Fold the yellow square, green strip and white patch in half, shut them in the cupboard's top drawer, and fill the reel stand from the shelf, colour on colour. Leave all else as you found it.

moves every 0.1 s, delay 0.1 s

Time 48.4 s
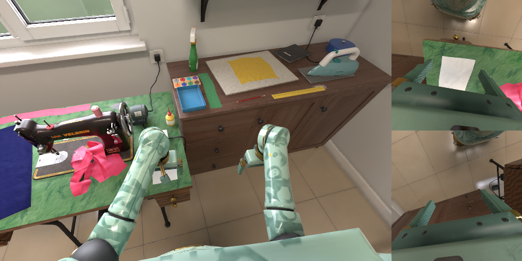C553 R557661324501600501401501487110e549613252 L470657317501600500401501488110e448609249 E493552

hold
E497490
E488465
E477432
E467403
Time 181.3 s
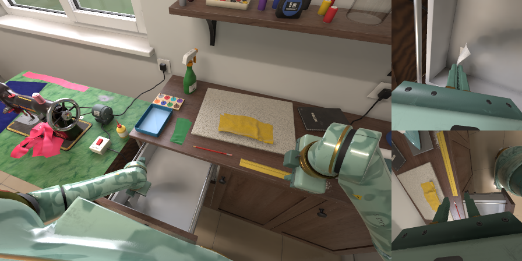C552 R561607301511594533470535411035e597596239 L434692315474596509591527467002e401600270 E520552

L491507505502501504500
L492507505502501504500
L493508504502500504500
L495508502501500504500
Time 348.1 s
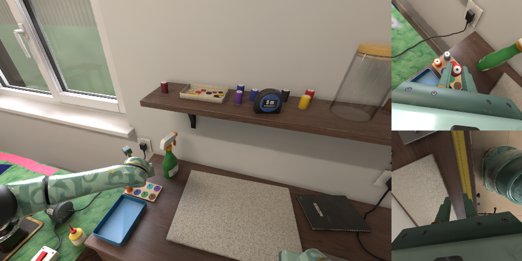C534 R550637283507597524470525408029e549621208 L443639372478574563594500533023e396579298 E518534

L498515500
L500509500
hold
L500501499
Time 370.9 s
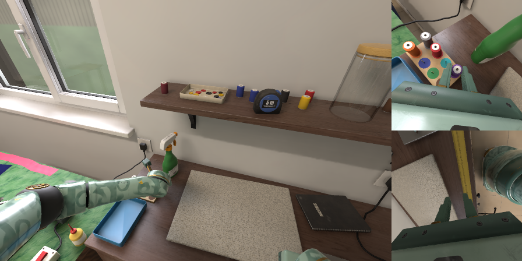C534 R550637283507597524470525408029e549621208 L456657376478575563594500533023e413587304 E518534

L500500500500500500510
L500499500500500500508
L500499500
hold
hold
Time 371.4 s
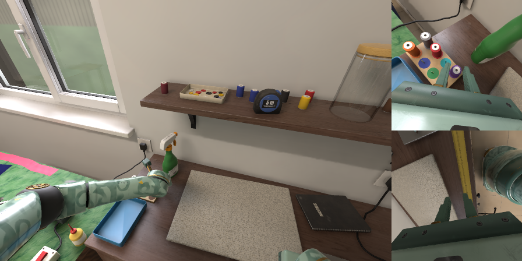C534 R550637283507597524470525408029e549621208 L456657376478575563594500533031e413587304 E518534

hold
L500497499
L501494497
L502489494
L503484491
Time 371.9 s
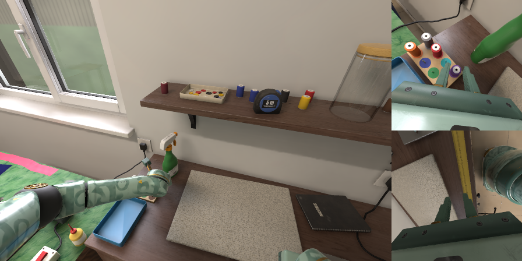C534 R550637283507597524470525408029e549621208 L457655376478575563594500533031e413587304 E518534

L504479489500500500503
L505475488
L504479490
L502490495
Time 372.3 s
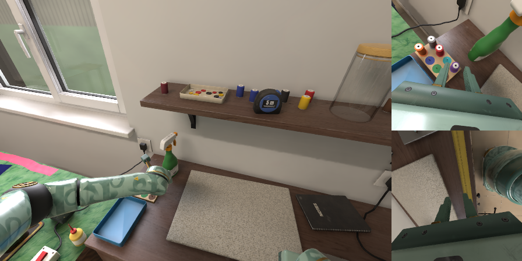C534 R550637283507597524470525408029e549621208 L458646371478575563594500533034e409585304 E518534

L500497499
hold
hold
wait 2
L501497498500501500500
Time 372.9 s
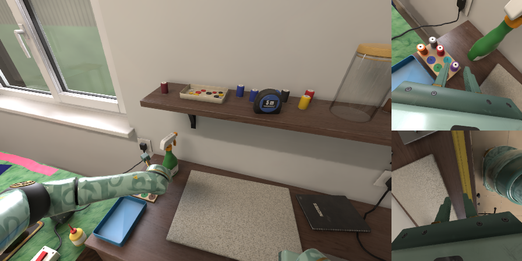C534 R550637283507597524470525408029e549621208 L458644370478575563594500533034e408584304 E518534

L503492496500502500500
L505484493500503500500
L508478490500505500500
L510473488500506500500
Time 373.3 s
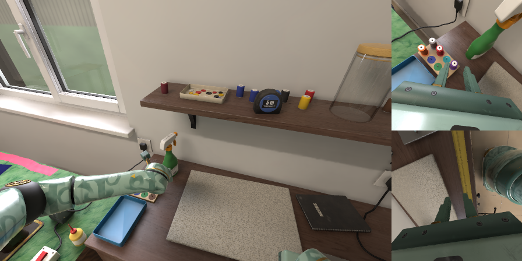C534 R550637283507597524470525408029e549621208 L460639368481575564596500529034e407583303 E518534

L511470486500506500500
L512468486500507500500
L512467486500507500500
L512468485500507500500
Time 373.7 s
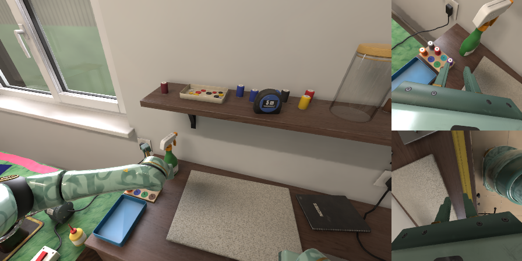C534 R550637283507597524470525408029e549621208 L465626362487574566598500519034e403579304 E518534

L511468486500507501500e497488505
L512468487500507501500e499487507
L513467488500507500500
L514468490499507500500
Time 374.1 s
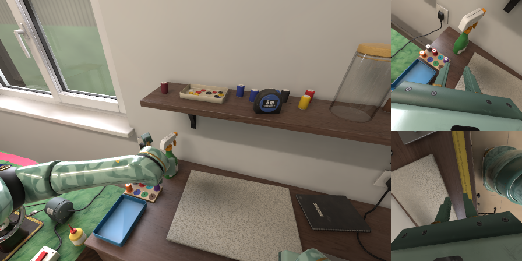C534 R550637283507597524470525408029e549621208 L470612356494574567600500508034e401574305 E518534

L516467492499507500500
L518467494500508500500
L518467495500508500500
L518467495500508500500
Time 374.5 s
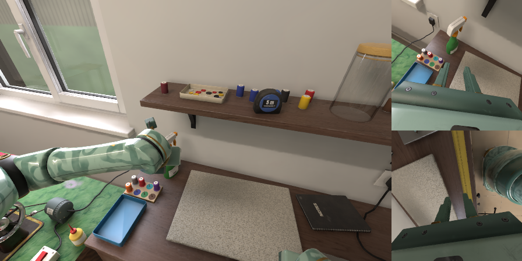C534 R550637283507597524470525408029e549621208 L477598353502574567600500497034e403569309 E518534

L518466496500508500500
L518467496499507500500
L518467496499507500500
L518467496500508499500
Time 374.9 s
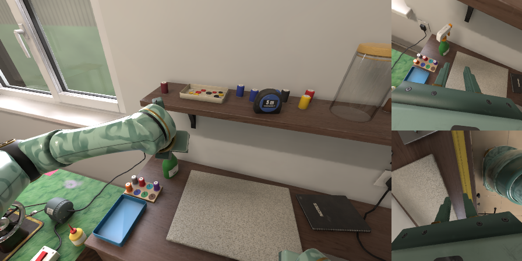C534 R550637283507597524470525408029e549621208 L484584351510575566599500485034e408563314 E518534

L518467495500508499500
L518467495500508500500
L518467496500508500500
L518468497500508500500
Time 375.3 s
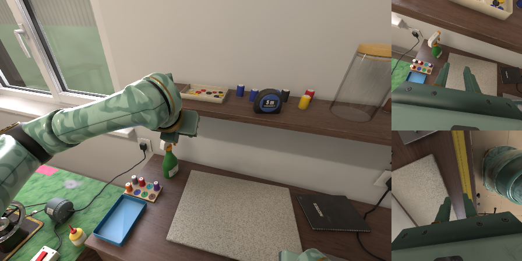C534 R550637283507597524470525408029e549621208 L492569349518574564596500473034e414555318 E518534

L518469500500507500500
L521471504500507500500
L523472507500508499500
L524474511500507499500e524495506
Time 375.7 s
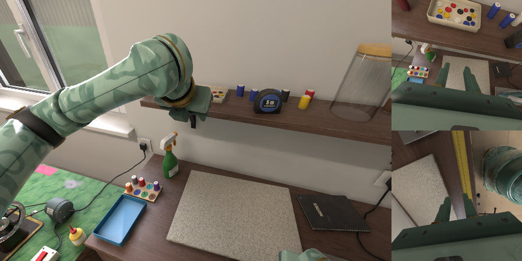C534 R550637283507597524470525408029e549621208 L501556350525575562593501462034e421548321 E518534

L524476514500507500500
L524477515501507500500
L524477515501507499500
L523480517501506499500
